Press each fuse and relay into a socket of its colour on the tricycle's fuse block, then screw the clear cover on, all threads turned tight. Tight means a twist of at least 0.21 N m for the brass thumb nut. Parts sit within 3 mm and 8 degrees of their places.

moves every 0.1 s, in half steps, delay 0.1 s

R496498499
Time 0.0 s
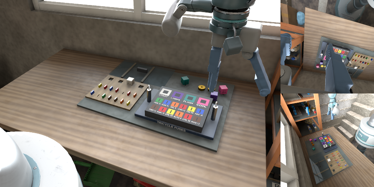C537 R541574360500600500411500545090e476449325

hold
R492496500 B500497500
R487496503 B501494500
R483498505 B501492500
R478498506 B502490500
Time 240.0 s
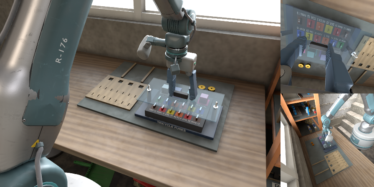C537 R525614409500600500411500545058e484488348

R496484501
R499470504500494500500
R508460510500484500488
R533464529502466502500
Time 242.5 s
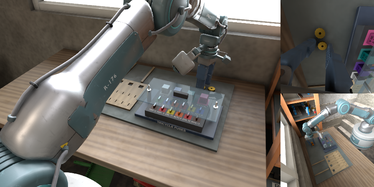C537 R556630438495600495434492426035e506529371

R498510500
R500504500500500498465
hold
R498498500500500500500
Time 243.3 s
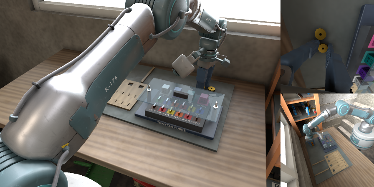C537 R556632438495600494434492425024e507530371

R483414494500470498500
R466398487500464498500
R439396477500460500500
R414412464500458500500
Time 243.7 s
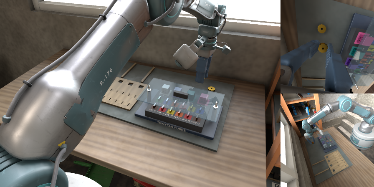C537 R552615436497600494452494413024e500515366

R392438457500458500500
R379462452500458500500
R373484451498458502500
R375494452498458502500
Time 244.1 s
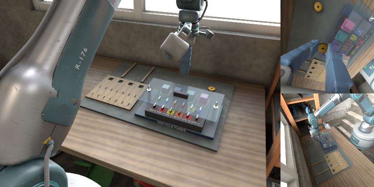C537 R530604427500600495480495402024e485495357

R385500454498458502500
R398502458500458502500
R417506466500458502500
R434508472500460502500
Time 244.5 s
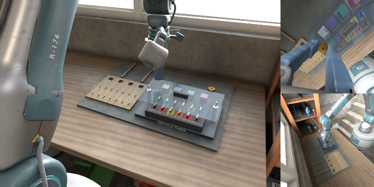C537 R508605418501600494510494401024e474485350

R457514481500468500500
R478518489500478500500
R493512496
R498504498500496502500
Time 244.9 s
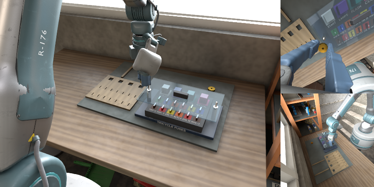C537 R500608415503600494530494405024e471484350

hold
hold
hold
hold
R510500502
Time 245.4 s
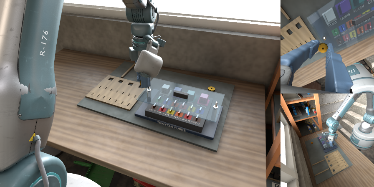C537 R500608415502600494531494405024e471484350

R521502506
R523502507
R518502504
R508500502
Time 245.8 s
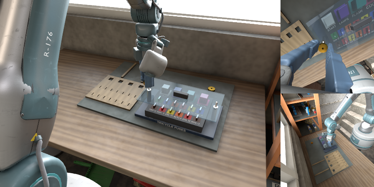C537 R504609416502600494531494405024e474486351

R502502498
R498504498
R498506498
R498508498
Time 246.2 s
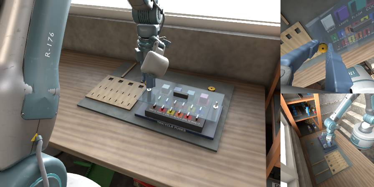C537 R505610416502600494531494405024e474487352

R498510498
R498512498
R498510500
R498506498
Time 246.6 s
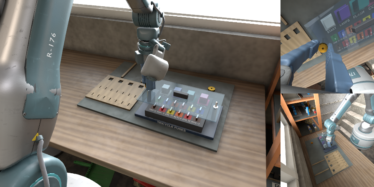C537 R505613417502600494531494405025e474488353

hold
hold
R495500497500526500500
R493498496500556500500
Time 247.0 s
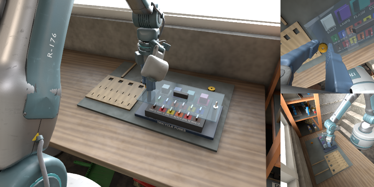C537 R505613416502600494526494404024e474488353

R488498498500586500500
R486498499500604500500
R485498501500614500500
R485498505500614500500
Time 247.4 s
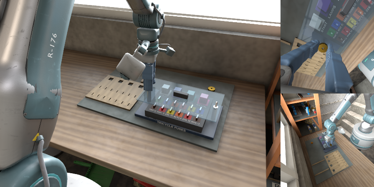C537 R502613417498600494458494409024e475488353

R486498507500614500500
R488498508502614500500
R492498511502614500500
R494498511502614500500
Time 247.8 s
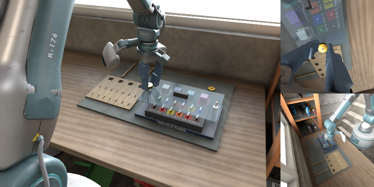C537 R500613418494600498405494468024e475488353

R496498511500614500500
R498498512500614500500
R501498513502614500500
R504498511502614500500
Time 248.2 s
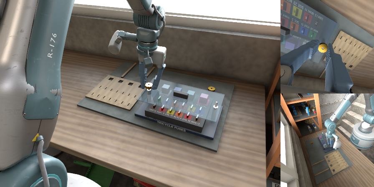C537 R501613421494600503412493547024e475487352

R506498509500614500500
R507498508500614498500
R509498506500614498500
R509498504500614498500
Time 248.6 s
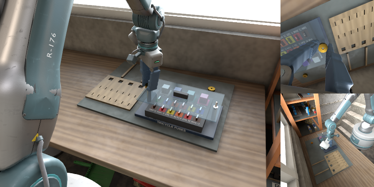C537 R502613423498600506474493596024e474487352

R510498500500614500500
R511498498500614500500
R511498496500616498500
R509498494500616498500
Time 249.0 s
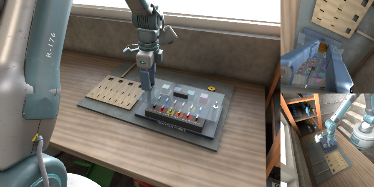C537 R505613423503600506552493585024e474487352

R508498491500614500500
R506498489500610500500
R504498491500596500500
R502498490500576500500
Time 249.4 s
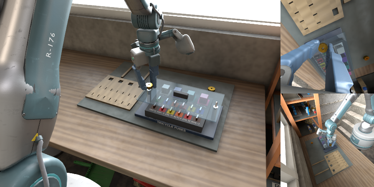C537 R507613421506600502597493525024e474487353

R499498494500544500500
hold
hold
hold
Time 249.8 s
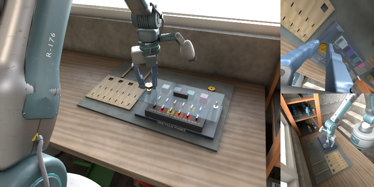C537 R507613420506600501600494506024e474487353

R498498500500500500510
hold
hold
hold
R500500498499500496500
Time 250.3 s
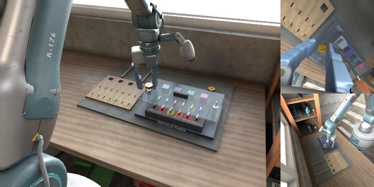C537 R507613420506600501600494505035e474487353

R503502496500500492500
R502502498500486492500
R502498502501460496500
R500496508502430498500
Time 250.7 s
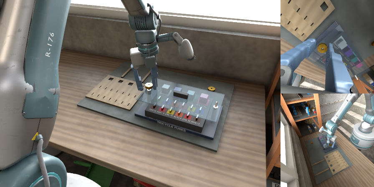C537 R507614420511599502598489518035e473487353

R496496511502408500500
R492498511500394500500
R488498510500390500500
R486498507502388500500
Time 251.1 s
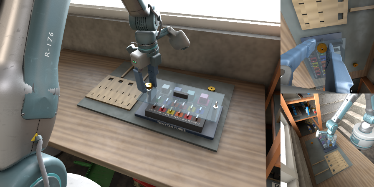C537 R506614423506599509555489583035e473487352

R485496505502388500500
R485498503502388500500
R484498501500388500500
R484498497500388500500
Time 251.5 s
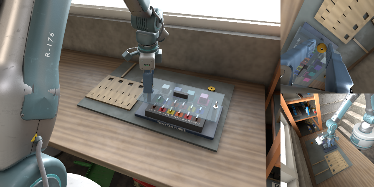C537 R503614424499599511489489599035e474487352

R483498492500390500500
R486498489502390502500
R488498487502388502500
R491496486500388500500
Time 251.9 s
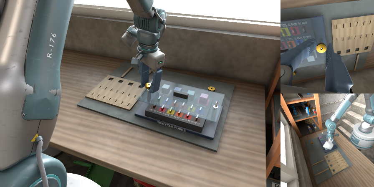C537 R500614422491599507416488553035e476487352

R491496484500388500500
R493498482500388500500
R500498482500388500500
R502498482500390500500
